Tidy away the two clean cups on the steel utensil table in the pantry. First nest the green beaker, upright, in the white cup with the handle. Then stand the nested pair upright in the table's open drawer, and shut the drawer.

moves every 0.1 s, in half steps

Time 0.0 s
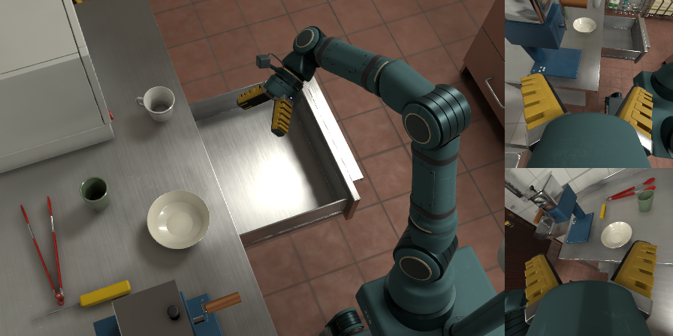C565 R512812428440542431442537573087e590758401 L533816278462552576592510539087e629757249

hold
R493504498500502500500
R483508496501506502500
R463516490504512505500
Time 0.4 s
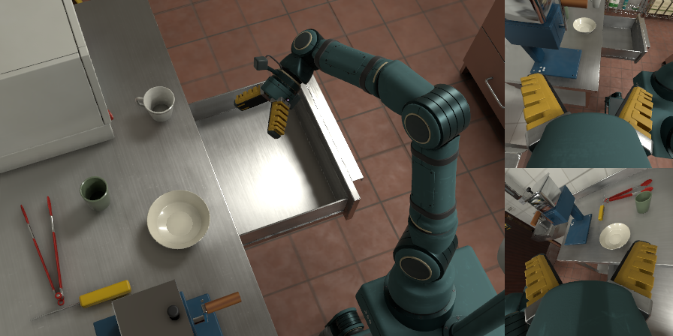C565 R509813427438542434444536575087e590758401 L533816278462552576592510539087e629757249

R440524485504518507500
R421532481506524508500
R407540477511528509500
R403544475511530509500
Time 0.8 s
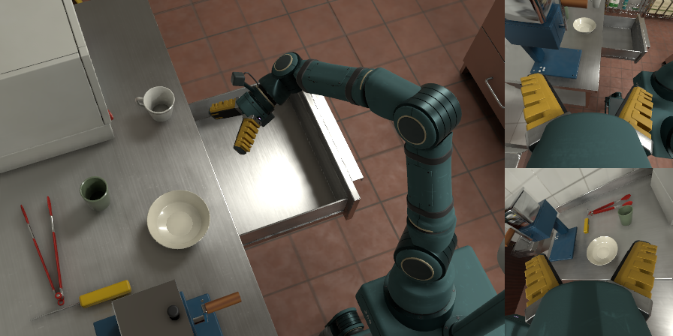C565 R491820423425541448456528585087e586759401 L533816278462552576592510539087e629757249

R403548475511532507500
R405550478514532504500
R408552478516530500500
R408554478516530497500
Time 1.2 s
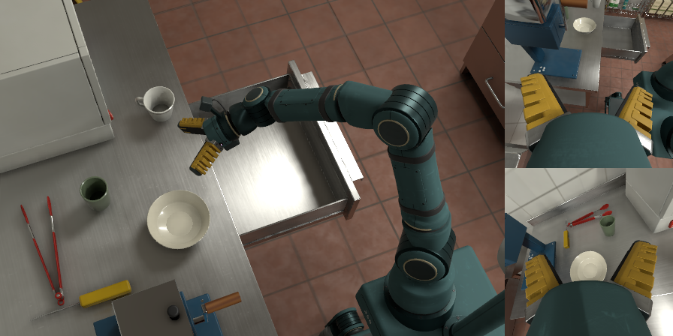C565 R470831418415543470476519595087e577762403 L533816278462552576592510539087e629757249

R407558477516530494500
R411562478515528490500
R412564480514528488500
R415566483514526486500
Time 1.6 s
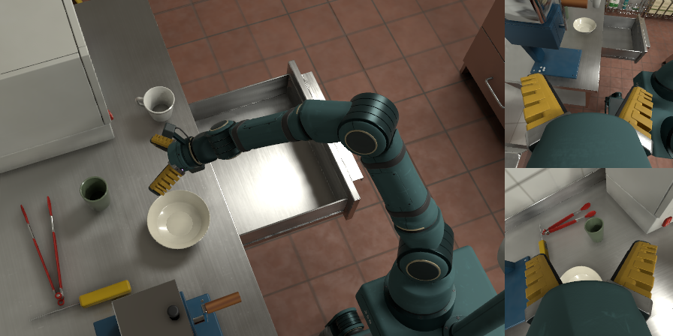C565 R451845413415552493497509600087e562769402 L533816278462552576592510539087e629757249

R415568480513526481500
R422562482511524482500
R428556483508522485500
R443542488505516488500
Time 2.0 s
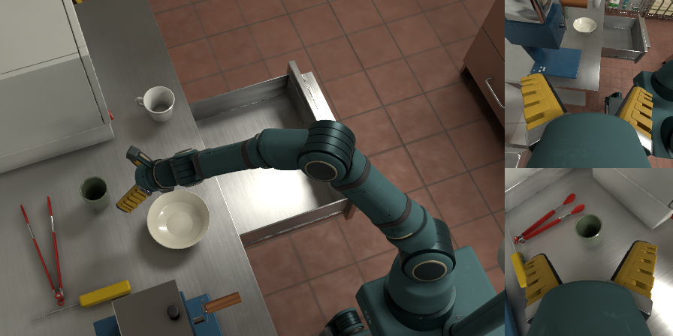C565 R435858409422562509514502599087e543779393 L533816278462552576592510539087e629757249

R462528493505512490500
R480514498
hold
hold
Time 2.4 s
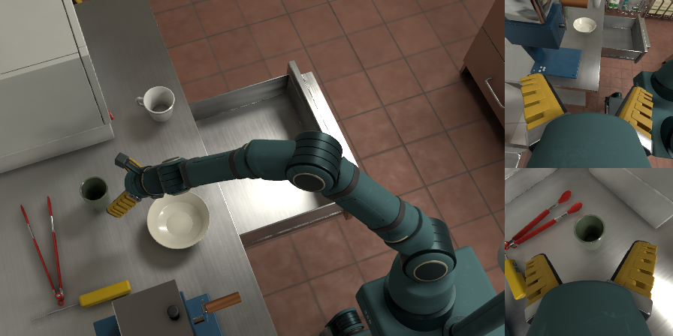C565 R431861409425564513517500598087e538783389 L533816278462552576592510539087e629757249

hold
R500500500
hold
hold
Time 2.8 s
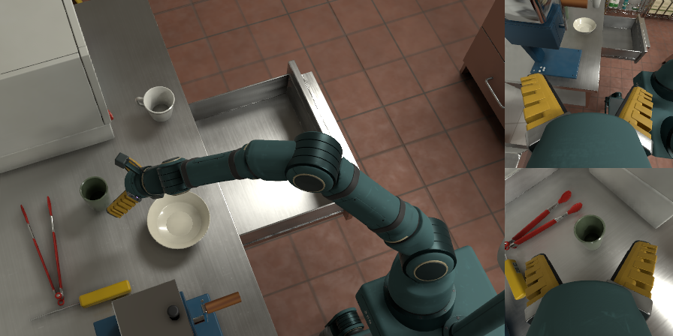C565 R431861409425564513517500598087e537783389 L533816278462552576592510539087e629757249

R498502501
R490508503
R481516506
R467530507
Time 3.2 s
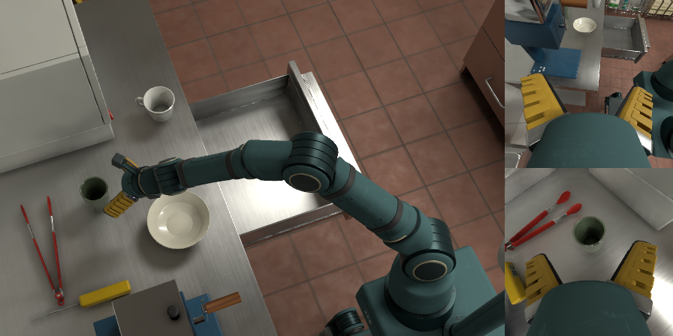C565 R428864409425564513517500598087e536785390 L533816278462552576592510539087e629757249

R452540509
R445544510
R448542510
R461532507
